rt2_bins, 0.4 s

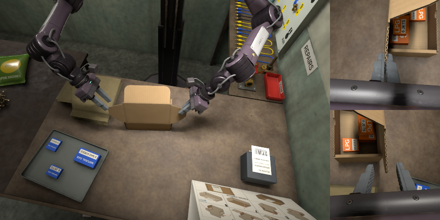R 626 -149 198, 16 61 -78, 94 15 30, 39. L 582 161 172, 26 -54 -80, -96 -17 -20, 2. Base. Camera 968 143 857, -48 -7 -87, -19 98 3

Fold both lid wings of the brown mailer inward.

0 134 144 109 126 145 125 199 128 129 128 128 128 128 255 128 128 128
